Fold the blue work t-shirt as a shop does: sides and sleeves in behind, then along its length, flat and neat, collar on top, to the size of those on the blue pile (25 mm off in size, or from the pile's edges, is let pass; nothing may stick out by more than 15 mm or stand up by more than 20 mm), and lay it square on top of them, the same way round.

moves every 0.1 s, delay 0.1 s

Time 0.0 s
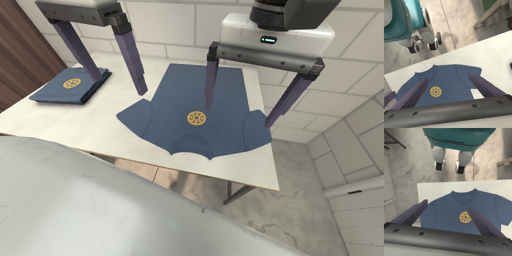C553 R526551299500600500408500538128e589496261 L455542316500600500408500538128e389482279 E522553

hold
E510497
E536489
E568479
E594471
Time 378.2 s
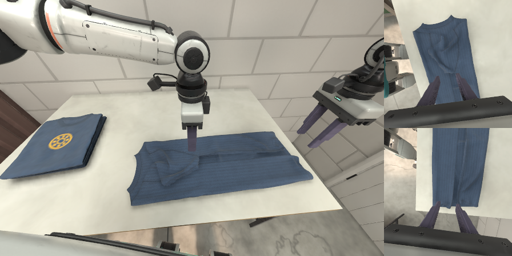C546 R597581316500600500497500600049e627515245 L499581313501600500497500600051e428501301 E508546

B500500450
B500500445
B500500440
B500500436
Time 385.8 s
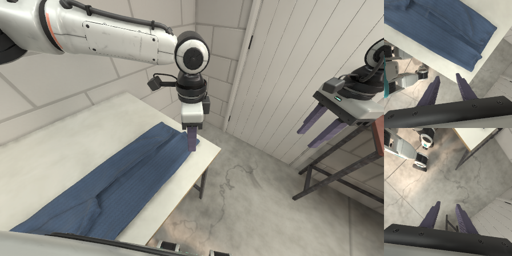C546 R597581316499600500497500600049e626516247 L499581313501600500497500600051e426501300 E508546

B501500507
B501500505
B500500504
hold
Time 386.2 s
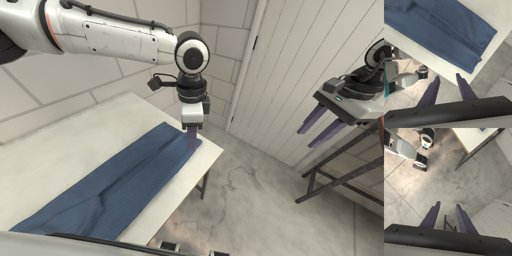C546 R597581316499600500497500600049e626516247 L499581313501600500497500600051e426501299 E508546

hold
hold
hold
hold
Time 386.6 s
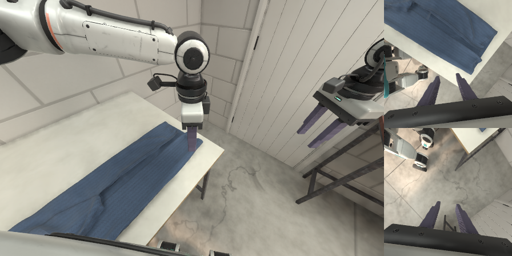C546 R597581316499600500497500600049e626516247 L499582313501600500497500600051e426501300 E508546

hold
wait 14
R491502503500502500500 L497502506500502500500
R480505506500504500500 L493505512500504500500
R468508510500506500500 L488509519500506500500
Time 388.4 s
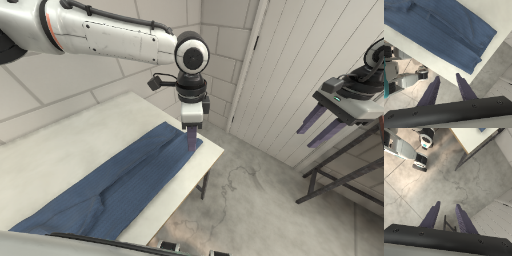C546 R594582317499600500499500600049e625515249 L498582315500600500499500600051e425502300 E508546

R460510513500508500500 L485510524500508500500
R456511514500508500500 L484511526500509500500
R456510514500508500500 L484511527500508500500
R457510514500509500500e476496527 L484511526500508500500
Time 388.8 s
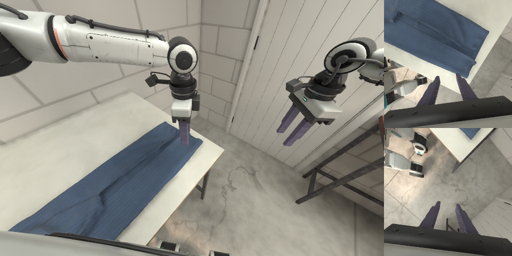C546 R577586322500600500510500599049e616515261 L492586325501600499511501599051e421508301 E508546

R457511515500509500500e474496527 L484510526501509500500e495507501
R457511514501509500500 L484511526501509500500
R456511514501509501497 L485510527501508500500
R457510514500508501500 L485511527500508500500
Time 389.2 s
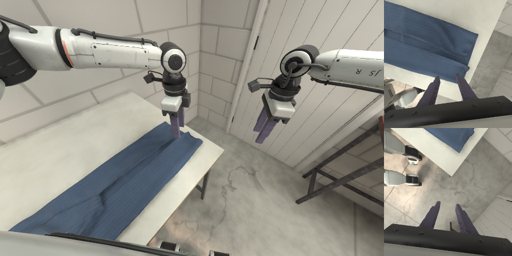C546 R558591328500600500524500597049e604515273 L485591337500600499524500597051e419512302 E508546

R457511514500508500500 L485511526500509500497
R456511514501509500500 L484511526501509500500
R456510514501509500500 L484510526501508500500
R457510514501508500500 L484510526501508500500
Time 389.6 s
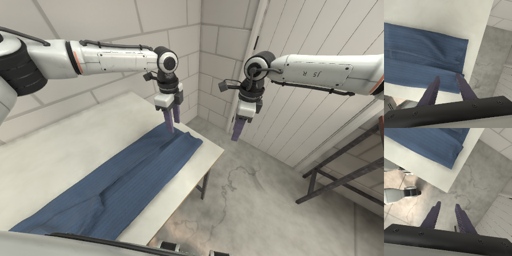C546 R538596335500600500537500593046e588517283 L478596348501600499537500593048e419518303 E508546

R457511514500508500500 L485511526501509500500e505508503
R457511514500508501500 L485511526501509500500e508508504
R457511514501509501500 L485511526500509501500
R457510514501509500500 L484511527500509500500
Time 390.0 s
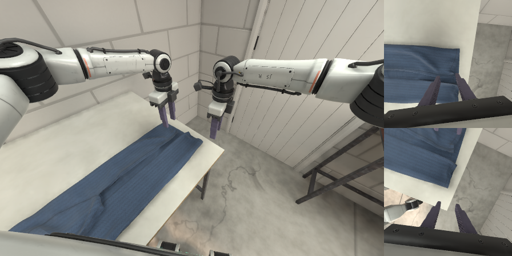C546 R519601341500600499548501588046e569522289 L471601360500600499549500587048e422522305 E508546

R458510514501508500500 L485510526501508500500
R465509511501506500500 L487508521501506500500
R476506508501505500500 L492505514501505500500
R488503505 L496503508
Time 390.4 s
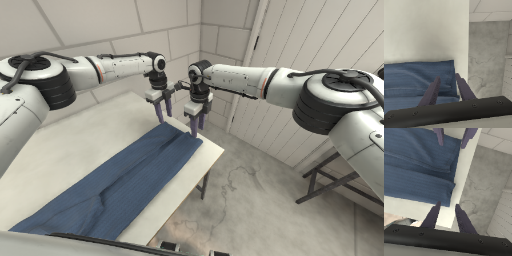C546 R503605346500600499558501581046e551528290 L465605370500600499558500582048e427527306 E508546

L499501503
hold
hold
hold
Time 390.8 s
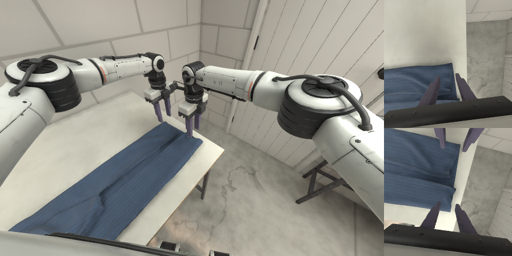C546 R501605347500600500559500581046e549528290 L464605371500600500559500581048e427527306 E508546

hold
R501508501 L502508502
R502516502 L504517504
R503521502 L504521504
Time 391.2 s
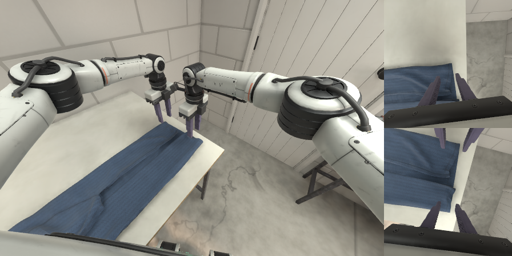C546 R501609347500600500559500581046e549530290 L465609372500600500559500581048e429530307 E508546

R503520503 L503520504
R502519502 L504519504
R502518502 L504518504
R501512501 L502512502
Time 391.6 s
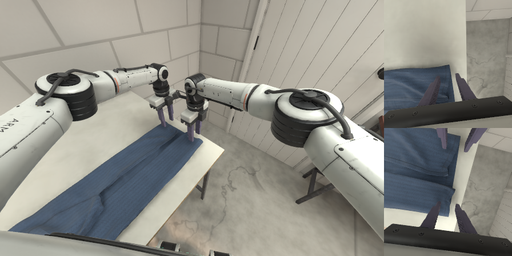C546 R502617348500600500559500581046e548535290 L467617373500600500559500581048e434536307 E508546

hold
hold
hold
hold
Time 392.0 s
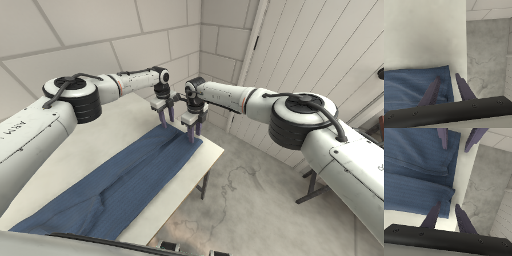C546 R502618348500600500559500581046e547536290 L467618374500600500559500581048e435536307 E508546

L500501500
R500501500 L500502500
R500502500 L500503500
L501503500
R500501500 L501504500
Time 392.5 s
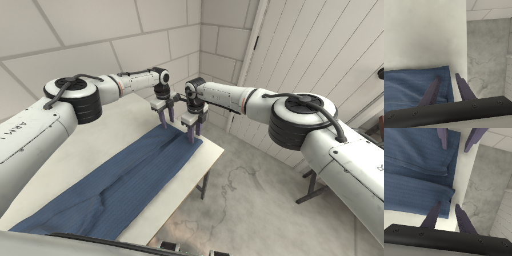C546 R502619348500600500559500581046e547536290 L467619374500600500559500581048e435537307 E508546

R500501500 L500504500
R500502500 L500504500
hold
hold
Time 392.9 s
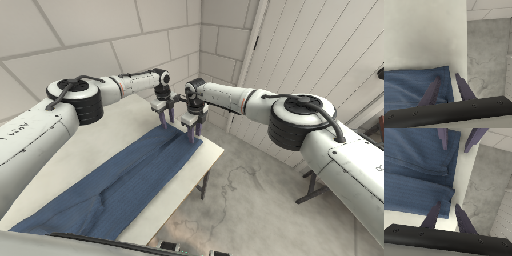C546 R502619348500600500559500581046e547536290 L467620374500600500559500581048e435537307 E508546

R500501501 L500504500
R500502501
R500502500
hold
hold
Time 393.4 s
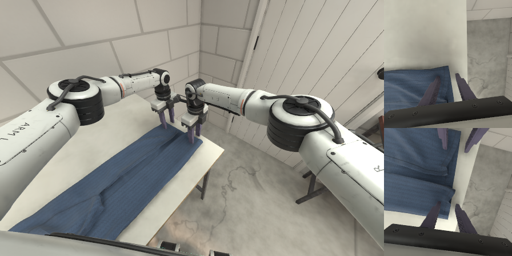C546 R502620348500600500559500581046e547537290 L467620374500600500559500581048e436538307 E508546

hold
R500501500500500500494 L500504500500500500494
R499501499 L499504499
R499502498500500500489 L498503498500500500488
R498501498 L497503497
R498501498500500500487 L498504497501500500494
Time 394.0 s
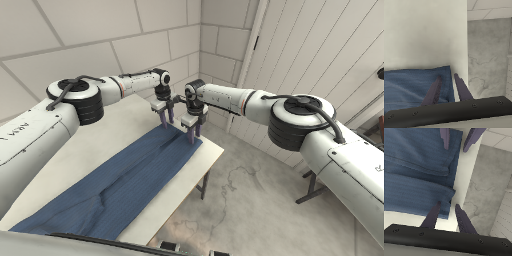C546 R502620348500600500559500581035e548537290 L467620373499600500559501581036e434537307 E508546

R498501498 L498503497
R498501498500500500492 L498503497500500499491
R498502498 L497504497
R498502498500500500495 L497503497500500500496
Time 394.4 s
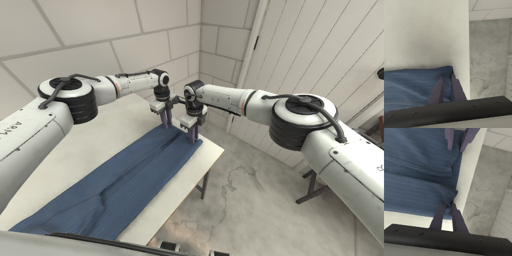C546 R501620347500600500559500581021e548536290 L466620372500600500559500581021e431536307 E508546

R498503497 L497503496
R498503497499500500494 L497504497499500500493
R498502497 L497504497
R498503498 L497504497
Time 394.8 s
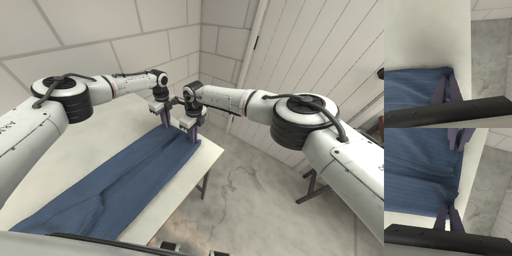C546 R501620346500600500559500581010e548536290 L465620371500600500559500581011e430536307 E508546

L497504497
hold
hold
hold
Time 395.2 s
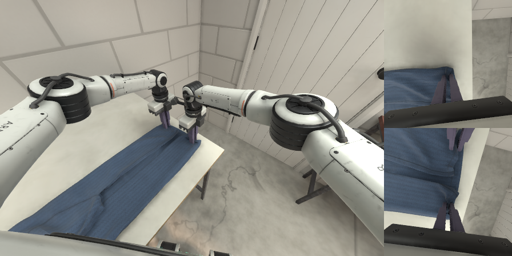C546 R500620345500600500559500581010e548536290 L465620371500600500559500580011e428536307 E508546

R499502499500500500495 L498504499500500500495
R499502499500500500495 L498504499500500500495
R499503499500500500495 L498504499500500501495
hold
L499504499499500500500
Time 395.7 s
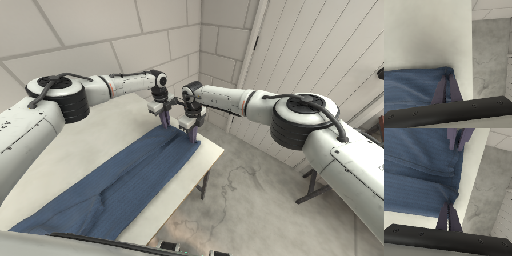C546 R500620345500600500559500581004e548536290 L465620370500600501559500580005e428536307 E508546

hold
hold
hold
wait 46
R502501503499500500511 L501503502500500500511
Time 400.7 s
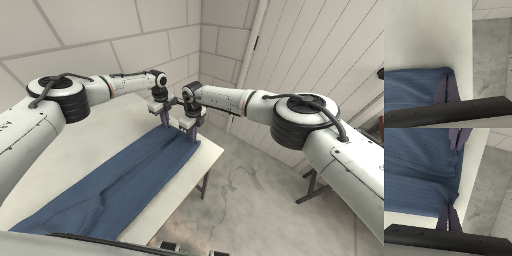C546 R500620345500600500559500581004e548536290 L465620370500600500559500580005e428536307 E508546

R504500505499500500531 L503502505500500500531
R504497506 L504499506
R504493505500500500534 L503495504499499500526
R501487502 L501489501
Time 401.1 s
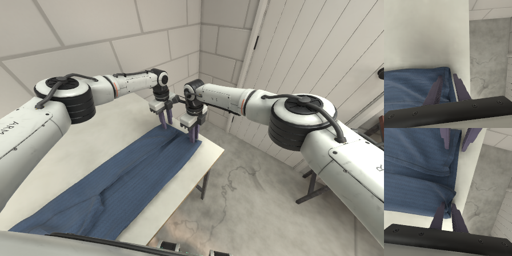C546 R502619347500600499559501581038e548536290 L466619372500600500559500581039e432536307 E508546

R500484499 L500485500
R498487498 L498487498
R497493497 L497493496
R494497493 L494497494
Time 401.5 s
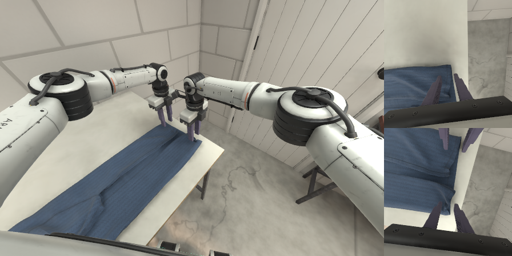C546 R501613346500600500559500581038e549533290 L465614371500600500559500581039e429533307 E508546

R493499490500500500503 L492499491
R493500491 L492500491
R494500492 L494500492
R496500496
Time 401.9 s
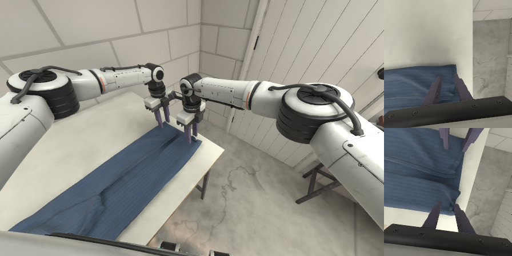C546 R498613343500600500559500581041e550532290 L463614368500600500559500581039e424532306 E508546

hold
hold
hold
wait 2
R499506498 L500506499
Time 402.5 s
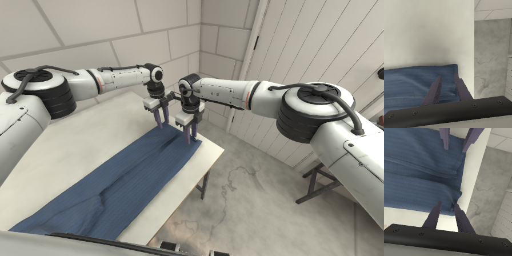C546 R498613342500600500559500581041e550531290 L462613367500600500559500581039e422532306 E508546

R497512497 L500511499
R496514497 L499512499500501501500
R497512497 L500511499e501501499
R499507497 L500507499501500500500
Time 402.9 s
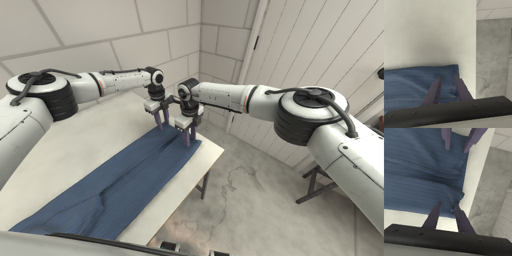C546 R496618341500600500559500581041e549534290 L462618367499600499559501580039e423534306 E508546

R500503499
hold
hold
hold
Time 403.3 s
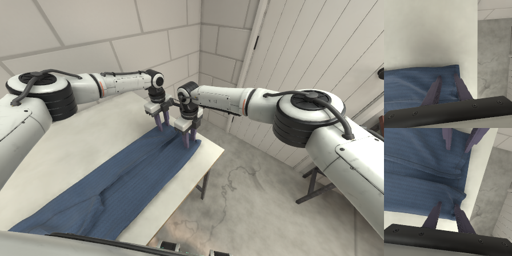C546 R496619341500600500559500581041e549534290 L462619367500600500559500581039e422533306 E508546

R499500500500499500497 L500501500
R499501500 L500503500
R500503500 L500504500
R501502500500500500509 L500504500
R500502500 L500504500
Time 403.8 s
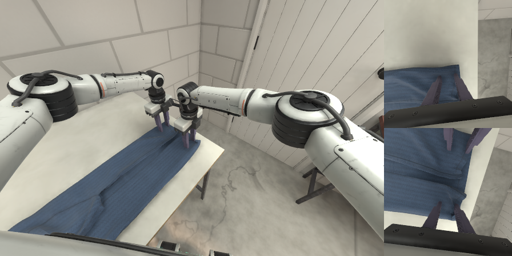C546 R496619341500600500558500581038e549535290 L462620367500600500559500581039e422534306 E508546

L500504500
R500502500
R500503500
hold
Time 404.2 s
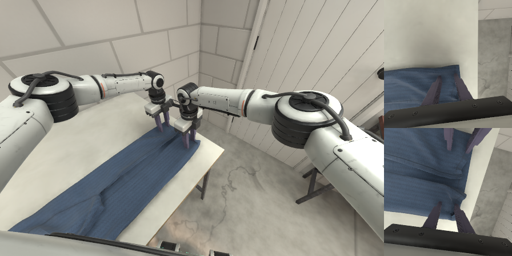C546 R496620341500600500558500581040e549535290 L462620367500600501559500581039e422534306 E508546

L500504500
hold
R500503500
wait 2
R500503500500500500494 L500504499499500500494
R499503499 L499504499
R499503498500500500490 L499504498500500500490
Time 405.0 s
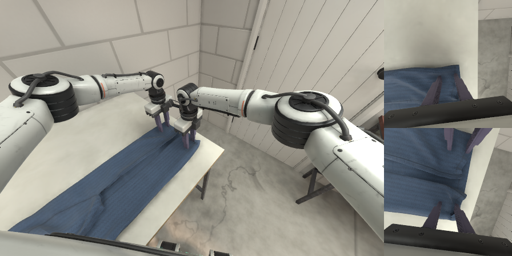C546 R496620341500600500559499581040e549535290 L462620367500600500559500581039e422534306 E508546

R498504497 L498505497
R498503497499500500494 L497504497499500500495
R498503497 L497504497
R498504497499500501495 L497505497499500501495
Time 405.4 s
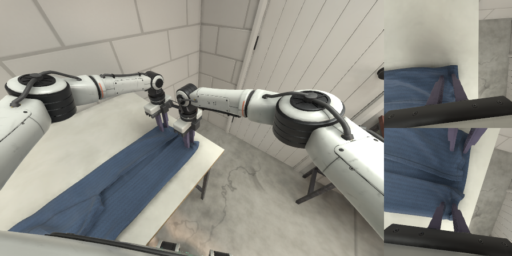C546 R496620340500600501559499581025e549535290 L462620366500600501559499581024e421534306 E508546

R498503496 L496505496
R498503497499500500495 L496505497499500501495
R497504497 L496505497
R497504497499500500495 L497505497499500500495
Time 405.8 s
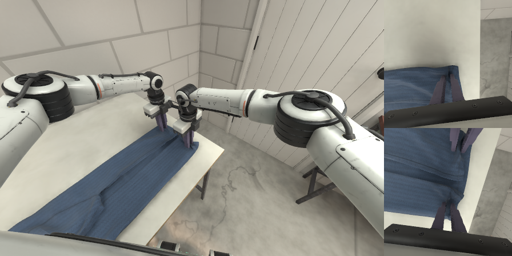C546 R495620339500600501559499581016e549535290 L461620366500600500559500580016e420534305 E508546

R497503496 L496505497
L497505497
hold
hold
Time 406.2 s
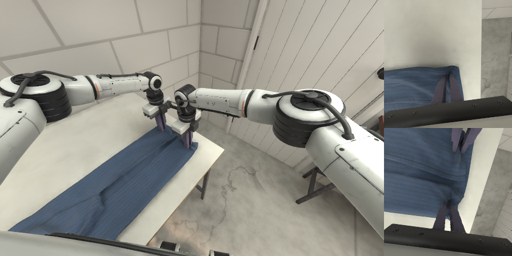C546 R494620338500600500559500581012e549534290 L461620365500600500559499580011e419534305 E508546

hold
R499504499500500500494 L498505498500500501494
R499504499500500500494 L498505498500500501494
R499503499499500500494 L498505499499500501494
hold
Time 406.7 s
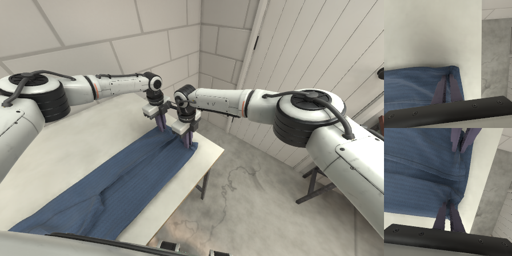C546 R494620338500600501559499581012e549534290 L460620365500600501559499580011e419533305 E508546

L498505499
R500504499
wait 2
R500504499500499500490
hold
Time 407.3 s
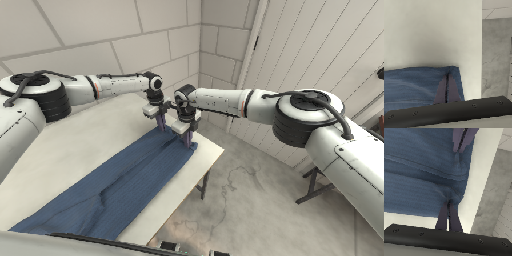C546 R494620338500600500559500581006e549534290 L461620365500600501559500580004e419534305 E508546

hold
hold
hold
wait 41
R499500499499500500500 L498501499
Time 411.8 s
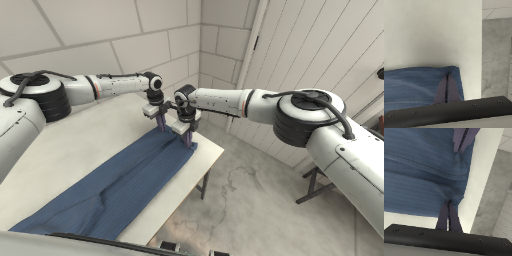C546 R494620338500600501559499581005e549534290 L461620365500600501559500580004e419534305 E508546

R499495498 L497496498
R498488497 L497489498
R498481497500501500500 L497482497
R498479497 L498479497500500499500
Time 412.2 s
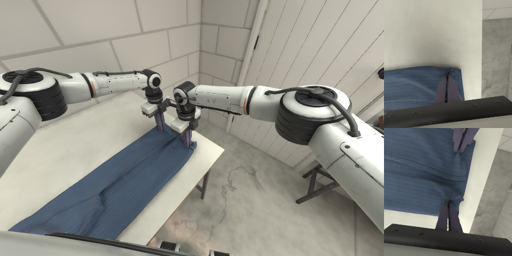C546 R493615337500600500559500581004e550531290 L460615363499600500559500580004e417531304 E508546

R498481497 L497481498
R498485497499500500500 L498485499
R499489499 L499489498499499500500
R500494500 L499495499
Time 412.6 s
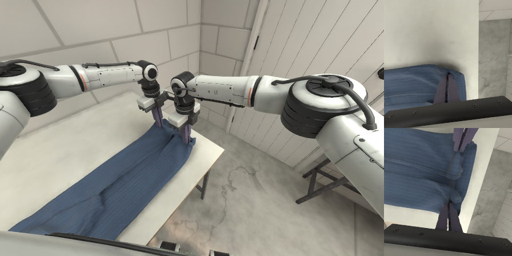C546 R493608336500600499559501581004e551528290 L459609363500600500559500580004e414528303 E508546

hold
L500500500
hold
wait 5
R498493497 L498493497
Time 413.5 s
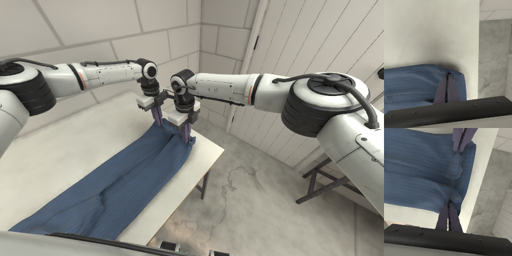C546 R493608336500600499559501581004e551527290 L459608362500600499559500581004e414528303 E508546

R495485494 L496485494500501500500e492487496
R492477491501501500500 L493476491
R490472487 L491471488
R490470486 L489469486500501500500
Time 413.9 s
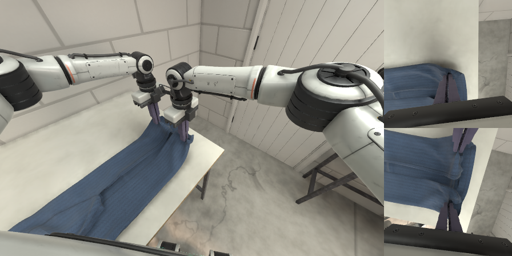C546 R490598332500600500560500580004e551521289 L456599359500600500559500580004e409522301 E508546

R488470485 L488469485
R487471484 L488471484
R487472483500501500500 L488472484
R487473482498501501500 L487472483498501502500
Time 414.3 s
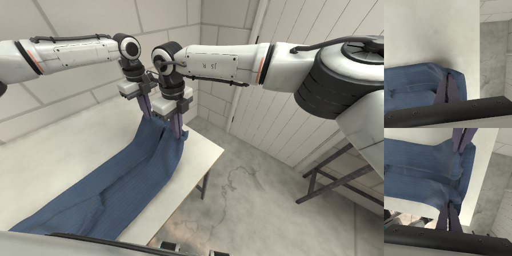C546 R484586325500600500561500580004e550514288 L450585352500600500560500580004e400517295 E508546

R486473482496500503500 L486473482496501504500e494484492
R485474481495500504500 L485474481494500504500
R484475480494500504500 L484475480494500504500
R483477479494500504500 L483477479494500505500
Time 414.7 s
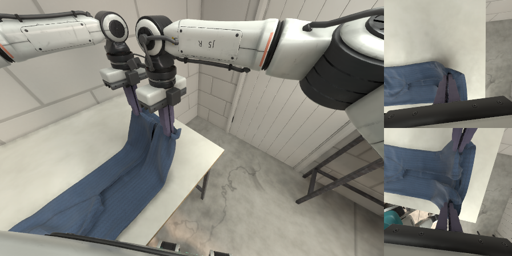C546 R479575318495600495560507579004e549510287 L445575345495600494561507579004e398512293 E508546

R483479478495500505500 L483478478494500505500
R482481477495500505500 L483480478495500504500
R481483476495500504500 L482483476495500504500
R480485474495500503500 L480486475495500504500e490490488
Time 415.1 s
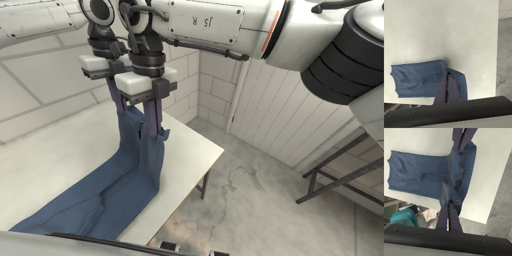C546 R471566308489598487560517578004e547508286 L437566335489599487560517578004e394509289 E508546

R480487474495500504500 L480487476495500504500e490486485
R484491479496500503500 L484490479496500503500e493486487
R488494485497500502500 L489494485497500502500e495489490
R493497492 L494497492e498493495
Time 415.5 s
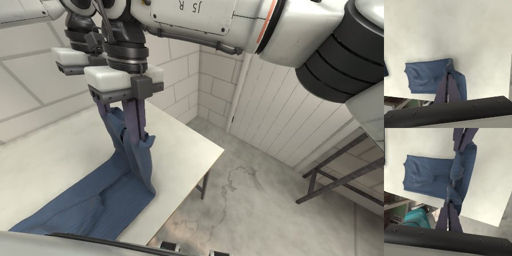C546 R463561297484597481559525577004e543506284 L429561325484597481559525577004e390503282 E508546

R498499498499500501500 L498499497499500501500
hold
hold
hold
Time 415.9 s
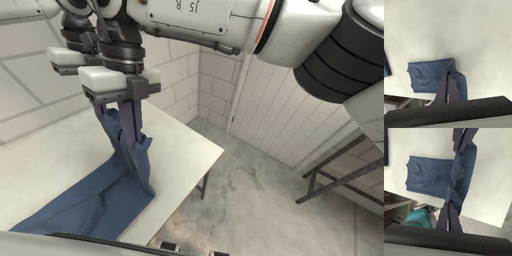C546 R462561297484597480559526577004e543506284 L429561324483597480559526577004e389502282 E508546

L500500501
R501500500 L501500501 B500500501
B500500503
R501500500 L501500501 B500500505
R501500500500501500500 L502500501 B500500506
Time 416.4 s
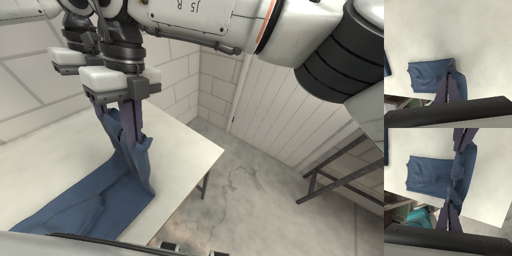C546 R462561297484597480559526577004e543506285 L429561324483597480559526577004e390502282 E508546

R503500501 L504500502500501500500 B500500507
R504500502500501500500 L505500503 B500500509
R504500502 L506500504500502500500 B500500511
R505500502500502500500 L506500504 B500500512
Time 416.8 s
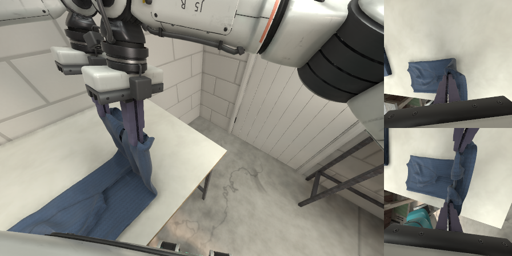C546 R464561297483597481560526576004e544506285 L431561325483597480560526576004e391502283 E508546

R506500502 L508500504500502500500 B500500512
R507500502500502501500 L510500505500502500500 B500500514
R508500502500503500500 L510500505500503500500 B500500515
R509500503499503500500 L510500505500503500500 B500500516
